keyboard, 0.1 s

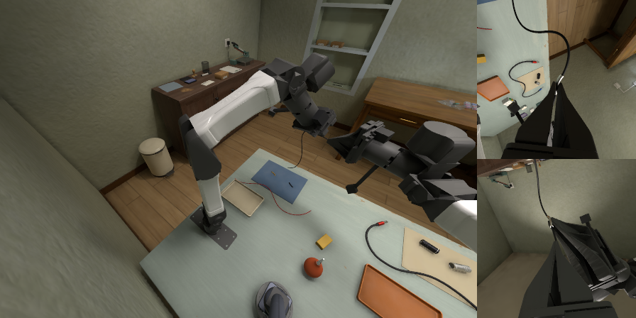R 272 314 384, -54 4 84, -84 0 -54, 0. L 236 321 442, 69 73 6, 59 -60 53, 6. Camera 648, 0 71 71, 100 0 0

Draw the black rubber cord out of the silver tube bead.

R> d4 r4 s3 k1 e1 L> a12 f12 w7 k1 q2 j1 x6
